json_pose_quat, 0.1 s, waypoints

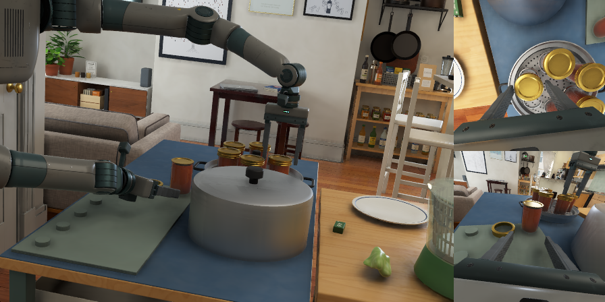R 508 252 42, -5 94 -34, 100 5 0, 86. L 700 579 121, 0 0 -100, -92 -39 0, 86. Base. Camera 1390 -833 535, -51 82 -25, 83 55 10
{"right": {"position": [0.508, 0.252, 0.042], "rotation": [0.416, -0.565, -0.594, -0.394], "gripper": 0.086}, "left": {"position": [0.700, 0.579, 0.121], "rotation": [0.003, 0.835, -0.551, 0.000], "gripper": 0.086}, "base": [0.000, 0.000, 0.000]}

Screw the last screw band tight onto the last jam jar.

{"right": {"rotation": [0.415, -0.563, -0.598, -0.391]}, "left": {"position": [0.689, 0.569, 0.156], "rotation": [0.002, 0.833, -0.553, 0.000]}}
